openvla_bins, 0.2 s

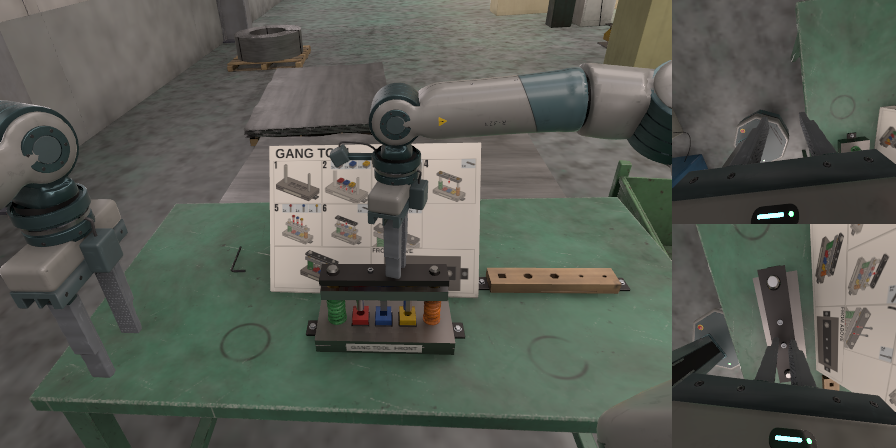R 99 68 751, 7 84 54, 38 -53 76, 19. L -265 145 544, 6 84 54, 9 -54 83, 57. Base. Camera 1485, -7 -84 -54

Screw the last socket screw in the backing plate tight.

127 128 128 120 57 81 37 128 128 128 128 128 128 113 128 128 128
